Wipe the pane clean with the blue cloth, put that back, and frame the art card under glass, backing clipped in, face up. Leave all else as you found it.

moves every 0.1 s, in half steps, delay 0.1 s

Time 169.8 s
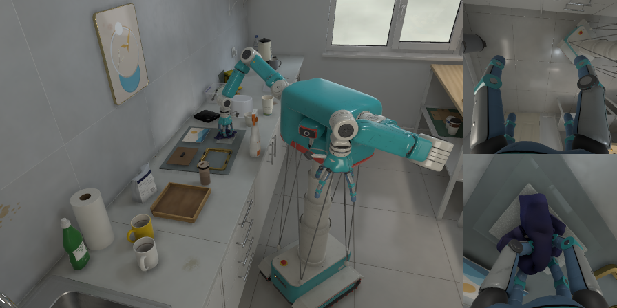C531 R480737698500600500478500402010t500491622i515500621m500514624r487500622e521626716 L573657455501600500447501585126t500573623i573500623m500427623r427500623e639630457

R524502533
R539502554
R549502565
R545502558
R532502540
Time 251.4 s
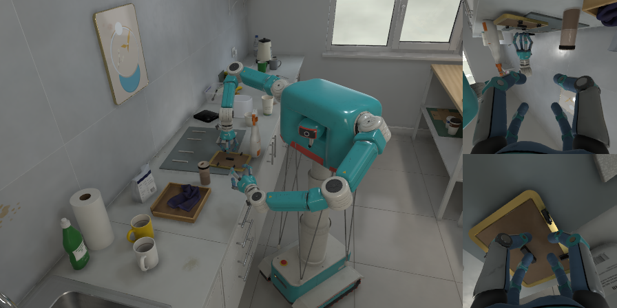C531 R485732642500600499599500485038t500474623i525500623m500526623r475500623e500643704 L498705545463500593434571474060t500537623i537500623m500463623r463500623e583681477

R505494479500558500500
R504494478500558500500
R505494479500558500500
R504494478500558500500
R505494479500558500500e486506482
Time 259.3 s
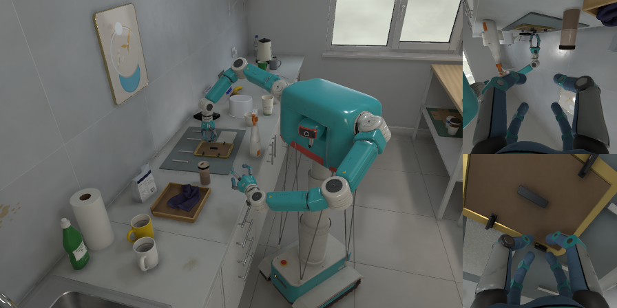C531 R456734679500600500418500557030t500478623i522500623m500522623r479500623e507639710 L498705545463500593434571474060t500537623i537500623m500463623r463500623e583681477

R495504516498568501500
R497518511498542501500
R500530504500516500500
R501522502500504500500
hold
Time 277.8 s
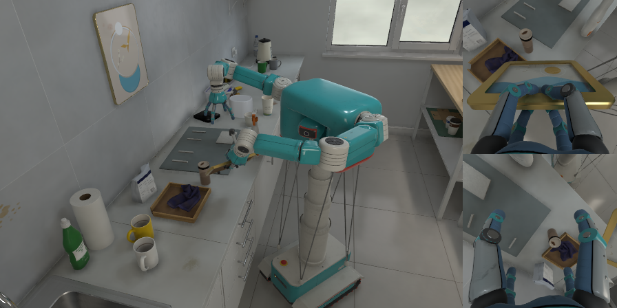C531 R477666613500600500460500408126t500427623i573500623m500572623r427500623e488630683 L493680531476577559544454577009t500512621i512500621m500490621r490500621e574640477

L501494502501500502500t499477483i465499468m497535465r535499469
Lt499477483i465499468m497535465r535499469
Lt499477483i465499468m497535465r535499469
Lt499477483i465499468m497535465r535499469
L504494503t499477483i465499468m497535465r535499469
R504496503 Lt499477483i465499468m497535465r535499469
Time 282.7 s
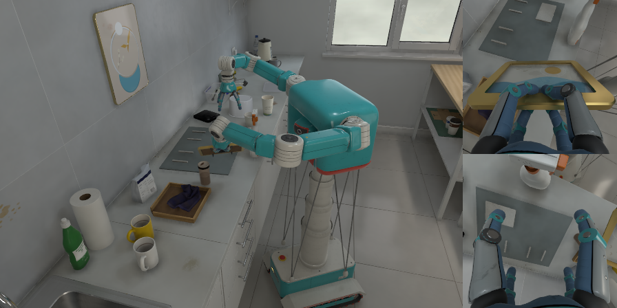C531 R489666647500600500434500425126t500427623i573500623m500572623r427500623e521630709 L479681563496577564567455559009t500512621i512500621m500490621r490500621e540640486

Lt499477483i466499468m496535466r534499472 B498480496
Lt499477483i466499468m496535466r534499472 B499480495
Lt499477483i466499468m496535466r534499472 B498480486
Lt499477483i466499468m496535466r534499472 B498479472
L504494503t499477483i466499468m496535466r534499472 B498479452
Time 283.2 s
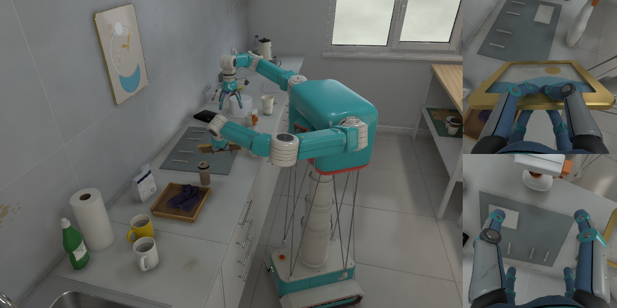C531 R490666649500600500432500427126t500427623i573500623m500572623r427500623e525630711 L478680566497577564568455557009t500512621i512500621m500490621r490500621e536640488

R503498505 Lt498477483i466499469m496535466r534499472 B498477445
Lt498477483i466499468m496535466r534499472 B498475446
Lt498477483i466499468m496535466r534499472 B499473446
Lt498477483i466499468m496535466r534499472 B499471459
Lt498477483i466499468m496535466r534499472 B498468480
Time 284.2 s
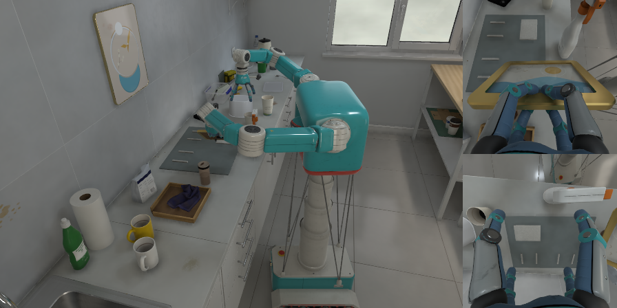C531 R507666673500600500415500447126t500427623i573500623m500572623r427500623e556630724 L475680596514577562581455538009t500512621i512500621m500490621r490500621e510640505

R501496497 Lt498477483i466499468m496535466r533499472
Lt498477483i466499469m495535466r533499473
Lt498477483i466499469m495535466r533499473
Lt498477483i466499469m495535466r533499473
Lt498477483i466499469m495535466r533499473
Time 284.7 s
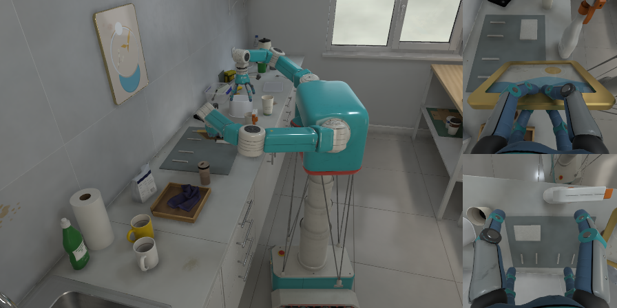C531 R507666673500600500415500447126t500427623i573500623m500572623r427500623e556630724 L474680596514577562581455538009t500512621i512500621m500490621r490500621e510640505

Lt498477483i466499469m495535466r533499473 B500500500
Lt498477483i466499469m495535466r533499473
Lt498477483i466499468m495535466r534499472
R509496504 L505494504t498477483i466499468m495535466r534499472
R513494504 L510490506t498477483i466499469m495535466r533499473
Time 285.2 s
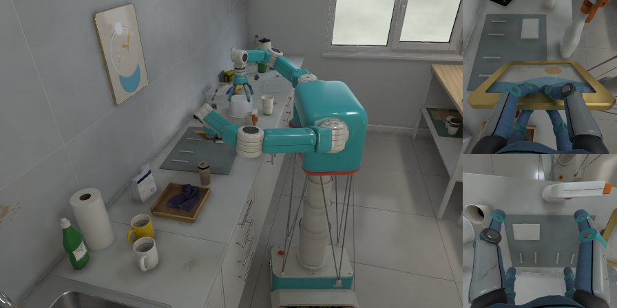C531 R505666672501600500416501446126t500427623i573500623m500572623r427500623e554630723 L473681595514577563580454538009t500512621i512500621m500490621r490500621e510640505

L504494500t498477483i466499469m495535466r533499473
R495500496 L497498495t498477483i466499469m495535466r533499473
R496500497 L499498494t498477483i466499469m495535466r533499473
R502496499 L504494498t498477483i466499469m495535466r533499473
Lt498477483i466499469m495535466r533499473
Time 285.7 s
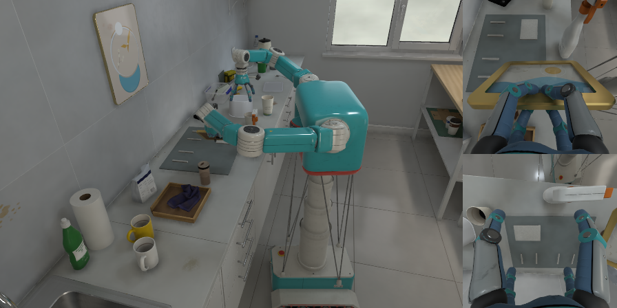C531 R507666673500600500415500447126t500427623i573500623m500572623r427500623e556630724 L474681596514577562581455538009t500512621i512500621m500490621r490500621e510640505

Lt498477483i466499469m495535466r533499473
R500498500 Lt498477483i466499469m495535466r533499473
L500494504502496499500t498477483i466499469m495535466r533499473
L499492516504490500500t498477483i466499469m495535466r533499473
L498492530508482503500t498477483i466499469m495535466r533499473
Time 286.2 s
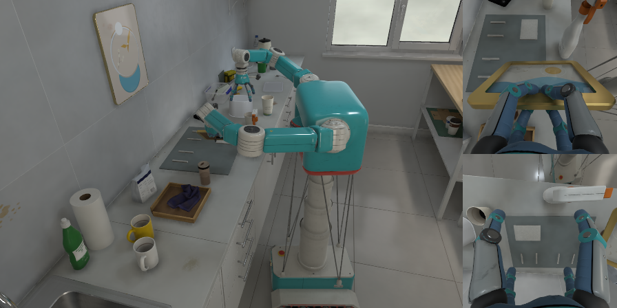C531 R507666673500600500415500447126t500427623i573500623m500572623r427500623e556630723 L474681596513577563580454539009t500512621i512500621m500490621r490500621e510640505

L493494544511474503500t498477483i466499469m495535466r533499473
L491492552512468501500t498477483i466499469m495535466r533499473
L491492556513466500500t498477483i466499469m495535466r533499473
L491492556514466502500t498477483i466499469m495535466r533499473
L491492556513466504500t498477483i466499469m495535466r533499473
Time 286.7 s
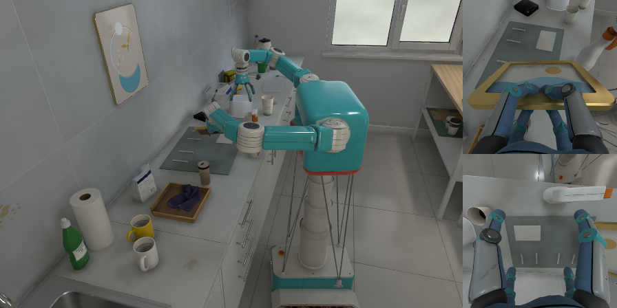C531 R507666673500600500415500447126t500427623i573500623m500572623r427500623e556630723 L471680608496571570569452553009t500512621i512500621m500490621r490500621e510639509

L491492556513466503500t498477483i466499469m495535466r533498473
L489492557513466503500t498477483i466499469m495535466r533498473
L488494556513466503500t498477483i466499469m495535466r533498473
L489498553513468503500t498477483i466499469m495535466r533498474
L491510548513470503500t498477483i466499469m495535466r533498474e518456574
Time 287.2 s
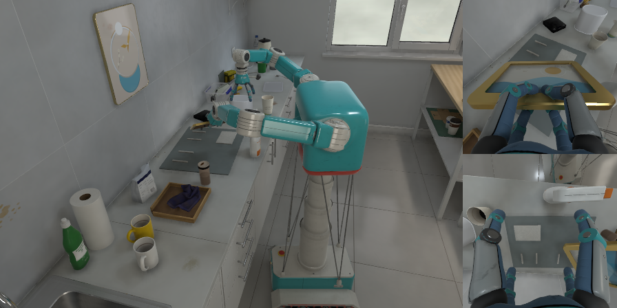C531 R507666673500600500415500447126t500427623i573500623m500572623r427500623e556630723 L467679623474564572553447566009t500512621i512500621m500490621r490500621e511629522

L493536539510474502500t498477483i466499469m495535466r533498474e507500562
L496560531507480501500t498477483i466499469m495535466r533498473
L495574516505488502500t498477483i466499469m495535466r533498473
L496572505t498477483i466499469m495535466r533498473
L500572500t498477483i466499469m495535466r533498474
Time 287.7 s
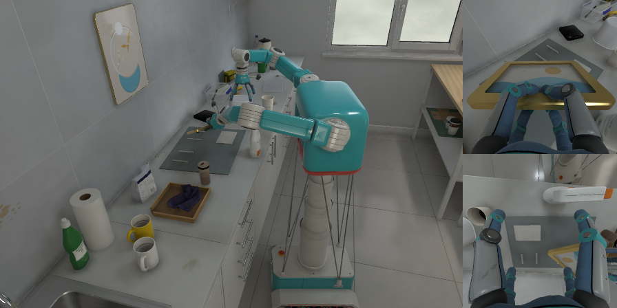C531 R507666673500600500415500447126t500427623i573500623m500572623r427500623e556630723 L465690634457558569538443572009t500512621i512500621m500490621r490500622e511633535

L502570499503500501500t498477483i466499469m494535466r533498473
L503572501t498477483i466499469m494535466r533498473e497570504
L502570499t498477483i466499469m494535466r533498474
L504556498t498477483i466499469m494535466r533498473
L505544493t498477483i466499469m494535466r533498474
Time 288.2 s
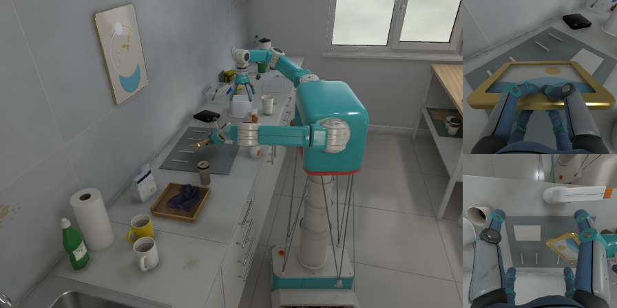C531 R507666673500600500415500447126t500427623i573500623m500572623r427500623e556630723 L464713634457558569538442572009t500512621i512500621m500490621r490500622e510652535

L507532492t498477483i466499469m494535466r533498473
L509526491t498477483i466499469m494535466r533498474
L507522492t498477483i466499469m494535466r533498474
L507518492t498477483i466499469m494535466r533498474
L504508495t498477483i466499469m494535466r533498474
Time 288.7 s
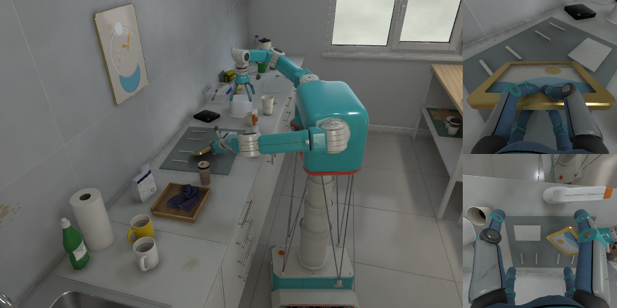C531 R507666673500600500415500447126t500427623i573500623m500572623r427500623e556630723 L465724632457558569538442572009t500512621i512500621m500490621r490500622e511662533

Lt498477483i466499469m494535466r533498473
Lt498478483i466499469m494535466r533498473
Lt498478483i466498469m494535466r533498473
L503500501t499483489i474499480m496528477r525499483
Lt500495497i491500495m498509495r508500496
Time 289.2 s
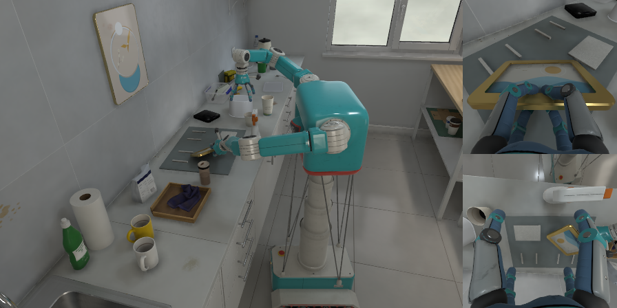C531 R507666673500600500415500447126t500427623i573500623m500572623r427500623e556630723 L466725632456557569538442572009t500512621i512500621m500490621r490500622e511665533

Lt500501500i501500500m500499500r499500500
Lt500502500i502500500m500498500r498500500
Lt500503500i503500500m500497500r498500500
Lt500504500i504500500m500496500r496500500
Lt500514501i514500501m500485501r484500500
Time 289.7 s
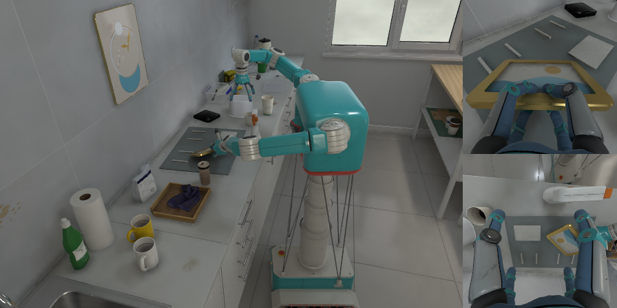C531 R507666673500600500415500447126t500427623i573500623m500572623r427500623e556630723 L466725632456557569538442572015t500515622i515500622m500486622r486500623e511665533

Li514500501m500483501r482500500
Lt500509501i510500501m500483500r483500499
Lm500488500r488500499
L502498499
L502502499m500497500r498500499
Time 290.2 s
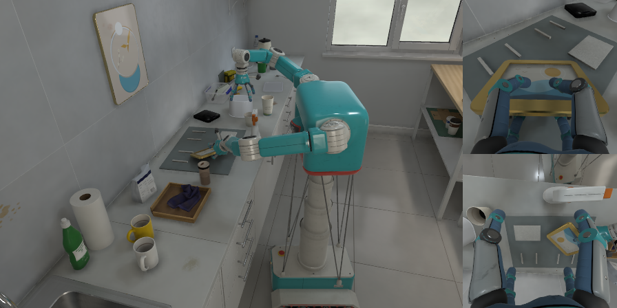C531 R507666673500600500415500447126t500427623i573500623m500572623r427500623e555630723 L466725632456557569538442572047t500528623i528500623m500468623r468500623e511665533

L503506496m500501500r502500500
L504510495m500503500r504500500
L504516495m500505500r506500500
L504520495m500506500r507500500
L504520498m500506500r508500500
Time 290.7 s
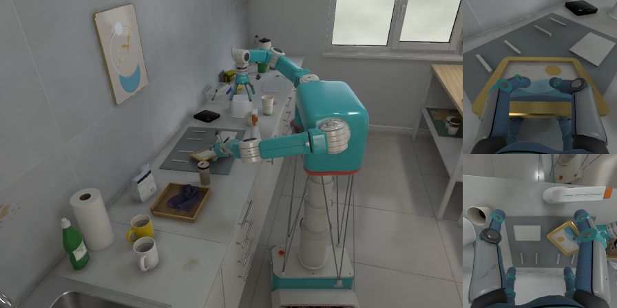C531 R507666673500600500415500447126t500427623i573500623m500572623r427500623e555630723 L466729631456557569538442572051t500529623i528500623m500465623r464500622e512668532

L504520498m500506500r507500500
L504522498m500506500r507500500
L504520498r506500500
L502518499r505500500
L501512502m500503499r504500500
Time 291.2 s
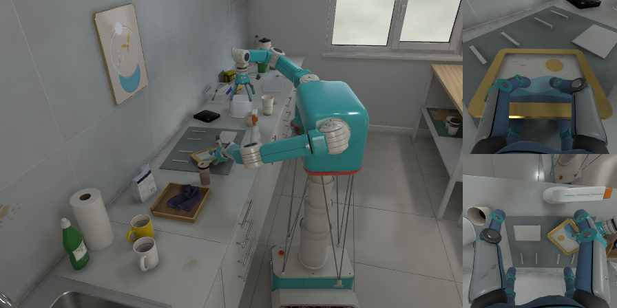C531 R507666673500600500415500447126t500427623i573500623m500572623r427500623e555630723 L467735630456557569538442572044t500529623i528500623m500471623r471500623e513674532

R503498501 L501508502e502500508
L502502499
Lm500501500
L505498493m500499500r502500499
L509496486r501500499
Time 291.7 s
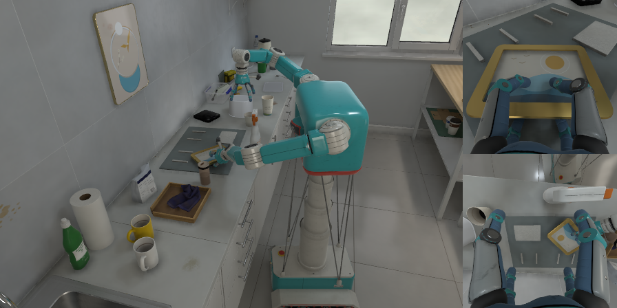C531 R507666673500600500415500447126t500427623i573500623m500572623r427500623e556630723 L467738630456557570538442572042t500529623i528500623m500474623r473500623e514675533

L514496479
L518496475m500498501r499500500e501518463
L520498469m500498501e503522458
L523494466e501514454
L525482465e498500452
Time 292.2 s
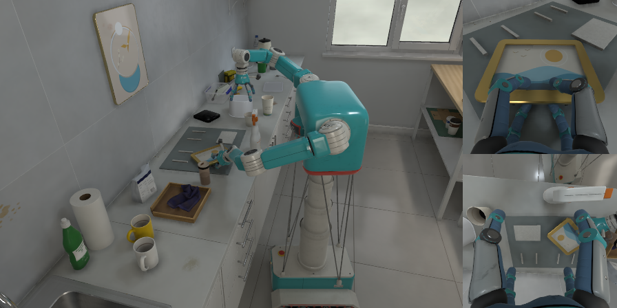C531 R507666673500600500415500447126t500427623i573500623m500572623r427500623e556630723 L470738625456557569538442572043t500529623i528500623m500473623r472500623e514678525

L525464465r499500500e495486451
L523440466
L521420467
L521412471
L518414475
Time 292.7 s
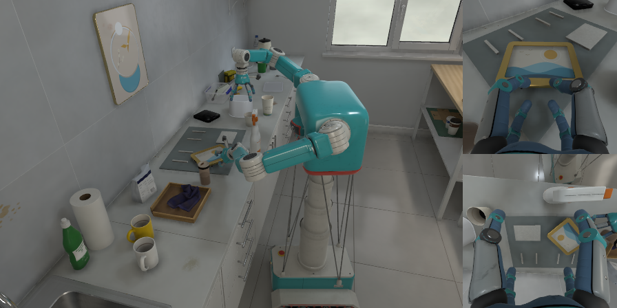C531 R507666673500600500415500447126t500427623i573500623m500572623r427500623e556630723 L476726615456557569538442572044t500529623i528500623m500471623r472500623e512672511

L515430481e493444477
L510450488
L506474495
hold
L502496499
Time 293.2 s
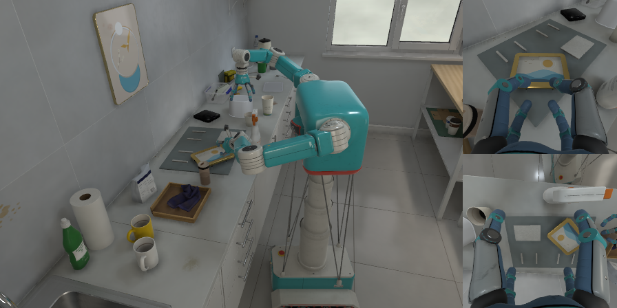C531 R507666673500600500415500447126t500427623i573500623m500572623r427500623e556630724 L479711611456557569538442572044t500529623i528500623m500471623r471500623e511660505

hold
L503496501498500501500
hold
hold
hold
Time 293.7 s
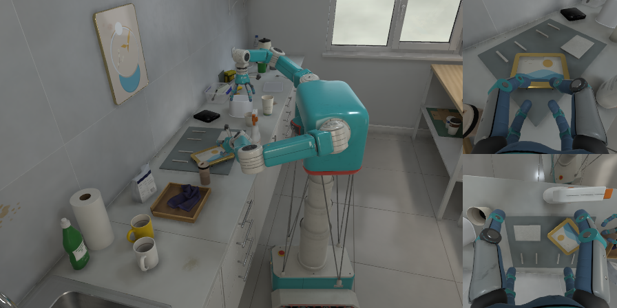C531 R507666673500600500415500447126t500427623i573500623m500572623r427500623e556630724 L479710611456557569538442572044t500529623i528500623m500471623r471500623e510660505

L500498500
hold
hold
hold
hold
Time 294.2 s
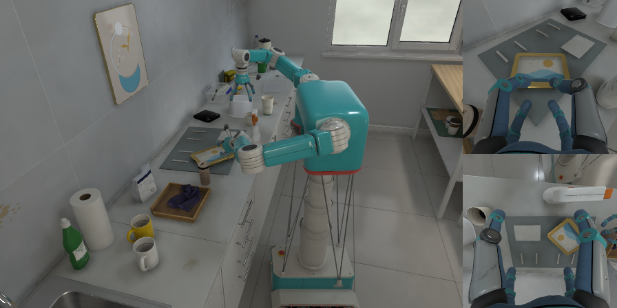C531 R507666673500600500415500447126t500427623i573500623m500572623r427500623e556630724 L479710611456558569538442572044t500529623i528500623m500471623r471500623e510660505

hold
hold
hold
hold
hold
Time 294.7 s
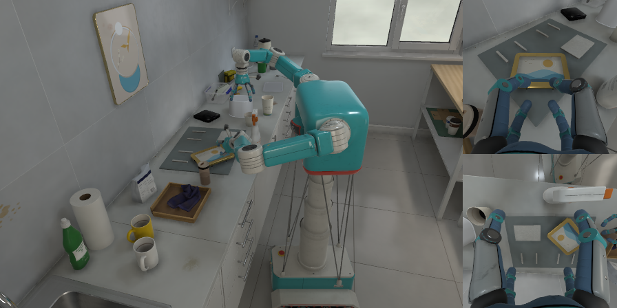C531 R507666673500600500415500447126t500427623i573500623m500572623r427500623e556630724 L479710611456558569538442572044t500529623i528500623m500471623r471500623e510660505

done
